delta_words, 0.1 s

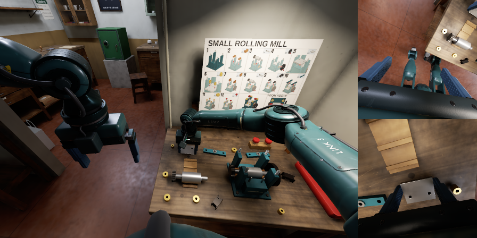R 43 534 428, 0 100 0, -99 0 11, 67. L -165 278 197, 0 100 -1, 99 0 12, 110. Base. Camera 548, 0 61 79, 100 0 0

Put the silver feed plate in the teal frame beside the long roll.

R up 7 close 10 L right 0 B500500500
